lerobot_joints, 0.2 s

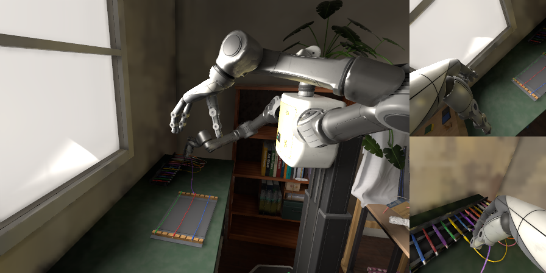R joints 17 57 -39 108 6 -83 125, 618 -466 131, 40 4 -92, 33 -94 10, 0, tips 18 43 122, 20 58 123, 7 49 68, -11 47 60. L joints 55 112 -26 130 109 -65 27, 482 380 548, 0 0 -100, -94 34 0, 104, tips 9 10 133, 25 -112 135, 6 -113 135, -11 -113 131. Torso joints 828. Base. Camera 451 1007 718, 2 -96 -29, -100 -3 2
{"right_j1.pos": 16.9, "right_j2.pos": 56.9, "right_j3.pos": -38.6, "right_j4.pos": 108.0, "right_j5.pos": 6.3, "right_j6.pos": -83.2, "right_j7.pos": 124.5, "right_grip.pos": 0, "right_thumb_x.pos": 18.4, "right_thumb_y.pos": 42.7, "right_thumb_z.pos": 122.1, "right_index_x.pos": 19.9, "right_index_y.pos": 58.1, "right_index_z.pos": 123.4, "right_middle_x.pos": 7.1, "right_middle_y.pos": 49.0, "right_middle_z.pos": 67.5, "right_ring_x.pos": -10.9, "right_ring_y.pos": 47.0, "right_ring_z.pos": 60.0, "left_j1.pos": 55.3, "left_j2.pos": 111.8, "left_j3.pos": -26.3, "left_j4.pos": 130.3, "left_j5.pos": 108.7, "left_j6.pos": -64.7, "left_j7.pos": 26.9, "left_grip.pos": 100, "left_thumb_x.pos": 8.8, "left_thumb_y.pos": 10.0, "left_thumb_z.pos": 133.1, "left_index_x.pos": 24.9, "left_index_y.pos": -112.4, "left_index_z.pos": 134.9, "left_middle_x.pos": 6.5, "left_middle_y.pos": -112.6, "left_middle_z.pos": 135.3, "left_ring_x.pos": -11.3, "left_ring_y.pos": -113.3, "left_ring_z.pos": 131.3, "t1.pos": 828.4, "forward.pos": 0.0, "left.pos": 0.0, "turn_left.pos": 0.0}

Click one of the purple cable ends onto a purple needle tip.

{"right_j1.pos": 16.0, "right_j2.pos": 55.6, "right_j3.pos": -35.1, "right_j4.pos": 102.9, "right_j5.pos": 10.9, "right_j6.pos": -89.5, "right_j7.pos": 129.1, "right_grip.pos": 0, "right_thumb_x.pos": 19.3, "right_thumb_y.pos": 51.1, "right_thumb_z.pos": 118.8, "right_index_x.pos": 21.4, "right_index_y.pos": 49.6, "right_index_z.pos": 118.4, "right_middle_x.pos": 7.1, "right_middle_y.pos": 48.5, "right_middle_z.pos": 67.9, "right_ring_x.pos": -10.8, "right_ring_y.pos": 46.6, "right_ring_z.pos": 60.3, "left_j1.pos": 55.4, "left_j2.pos": 111.7, "left_j3.pos": -26.2, "left_j4.pos": 130.2, "left_j5.pos": 108.7, "left_j6.pos": -65.0, "left_j7.pos": 26.9, "left_grip.pos": 100, "left_thumb_x.pos": 8.8, "left_thumb_y.pos": 10.0, "left_thumb_z.pos": 133.1, "left_index_x.pos": 24.9, "left_index_y.pos": -112.4, "left_index_z.pos": 134.9, "left_middle_x.pos": 6.5, "left_middle_y.pos": -112.6, "left_middle_z.pos": 135.3, "left_ring_x.pos": -11.3, "left_ring_y.pos": -113.3, "left_ring_z.pos": 131.3, "t1.pos": 827.6, "forward.pos": 0.1, "left.pos": 0.0, "turn_left.pos": 0.0}
